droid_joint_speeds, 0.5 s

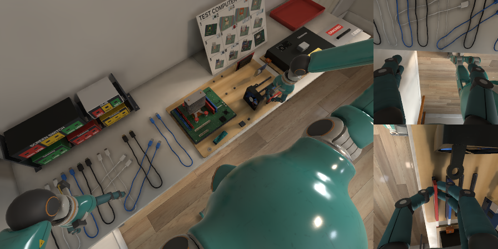R joints 55 122 -64 132 92 -47 33, 316 -437 47, 11 0 -99, 99 1 11, 2, tips 0 -10 145, 12 9 147, -12 9 146. L joints 53 137 -31 131 -53 71 -65, 303 384 218, 0 0 -100, 0 -100 0, 126, tips 0 75 145, 12 -74 147, -12 -74 147. Torso joints 427. Base. Camera 133 149 795, 38 -21 -90, -58 -81 -5

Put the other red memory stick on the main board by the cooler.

[0.17, 0.24, 0.17, 0.03, 0.42, -0.21, -0.25, 1.00, 0.000, 0.000, 0.000, 0.000, 0.000, 0.000, 0.000, 0.000, 0.000, 0.00, 0.00, 0.00, 0.00, 0.00, 0.00, 0.00, 0.00, 0.000, 0.000, 0.000, 0.000, 0.000, 0.000, 0.000, 0.000, 0.000, 0.000, 0.000, 0.000, 0.000]
